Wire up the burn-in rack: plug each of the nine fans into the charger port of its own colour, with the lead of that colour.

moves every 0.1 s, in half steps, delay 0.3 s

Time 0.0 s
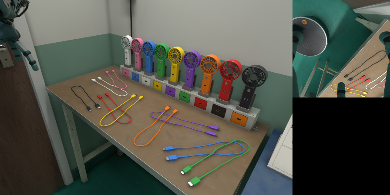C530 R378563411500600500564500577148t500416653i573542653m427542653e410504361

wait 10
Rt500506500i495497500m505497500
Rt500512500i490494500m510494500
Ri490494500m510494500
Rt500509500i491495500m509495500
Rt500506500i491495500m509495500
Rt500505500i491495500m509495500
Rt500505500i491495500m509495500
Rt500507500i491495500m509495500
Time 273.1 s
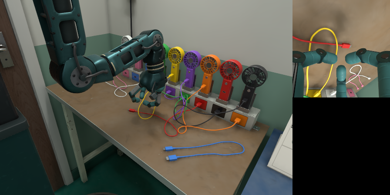C530 R497595400462590521422456544017t500483637i515509637m485508637e456544352

Rt500523483
Rt500521482
Rt500518483
Rt500516482
Rt500511487
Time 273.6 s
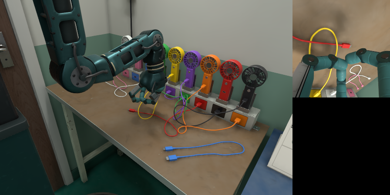C530 R497595400462590521422456544010t500507630i515509637m485508637e456544352

Rt500506492
hold
hold
R497506503500496500500
R491514505500492500500
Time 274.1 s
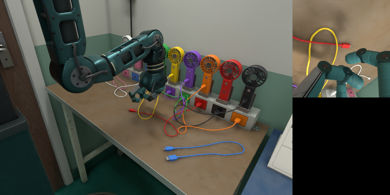C530 R497595400462590521422456544025t500529608i515509637m485508637e456544352

R484524507499488499500t500500499
R483532508499486499500t500499498
R483540508500486500500
R483542508501488501500
R486536505501490499500
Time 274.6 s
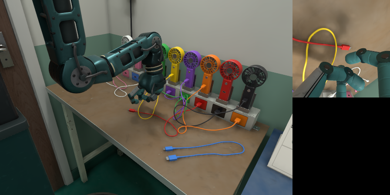C530 R495597401461590519419457540026t500530606i515509637m485508637e456544352

R490526504501494499500t500500501
R496520501
R499516501500500500500t500501502
R501512501
R503510500
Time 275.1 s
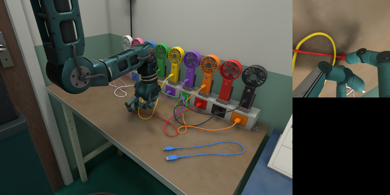C530 R491607403460590515416457532025t500529605i515509637m485508637e455544351

R504506499t500500499
R506502497t500499498
hold
R504500499
hold
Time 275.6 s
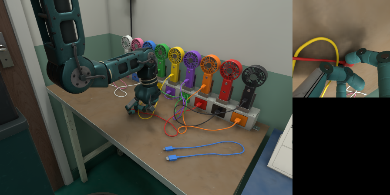C530 R491610403460590515416457532026t500530606i515509637m485508637e455544351

Rt500500501
hold
Rt500501502
hold
R500502500
Rt500500499
Rt500499498
